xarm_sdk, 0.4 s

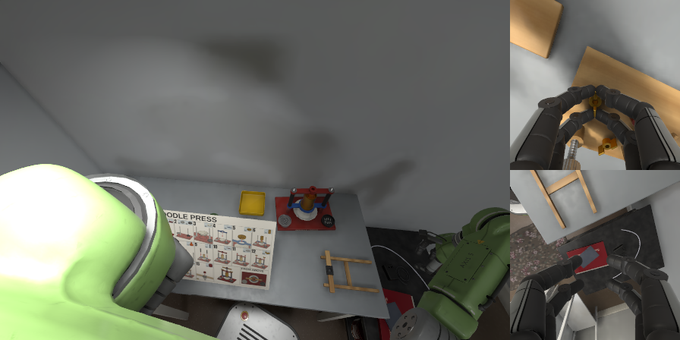R 511 -359 190, 0 0 -100, 100 -2 0, 31, tips 18 -24 147, 18 23 147, -18 23 147, -18 -23 146. L 154 717 38, 0 0 -100, -73 68 0, 0, tips 19 8 146, 18 -7 146, -18 -7 146, -18 7 146. Base. Head 28 50. Camera 100 39 858, 56 30 -77, 47 -88 0
right.set_servo_cartesian([511.5, -358.9, 190.0, -179.9, 0.0, 89.1])
right.set_gripper_position(206)
right.move_thumb(18.4, -23.6, 146.7)
right.move_index(18.4, 23.1, 146.6)
right.move_middle(-18.4, 23.2, 146.5)
right.move_ring(-18.4, -23.3, 146.4)
left.set_servo_cartesian([154.4, 716.9, 38.0, 179.9, 0.1, -133.2])
left.set_gripper_position(0)
left.move_thumb(18.6, 7.5, 145.7)
left.move_index(18.4, -6.5, 146.0)
left.move_middle(-18.4, -6.9, 146.1)
left.move_ring(-18.4, 7.0, 146.1)
base.move(0.0, 0.0, 0.0)
head.move(27.9, 50.2)

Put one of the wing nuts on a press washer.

right.set_servo_cartesian([511.4, -359.3, 189.9, -179.9, -0.1, 89.1])
right.set_gripper_position(208)
right.move_index(18.4, 23.9, 146.5)
right.move_middle(-18.4, 23.5, 146.4)
right.move_ring(-18.4, -23.8, 146.3)
left.set_servo_cartesian([165.5, 704.6, 112.6, 180.2, 0.0, -132.2])
left.move_thumb(18.6, -8.5, 137.7)
left.move_index(18.4, 17.3, 132.1)
left.move_middle(-18.4, 17.8, 131.3)
left.move_ring(-18.4, -16.8, 132.2)
head.move(27.8, 50.1)
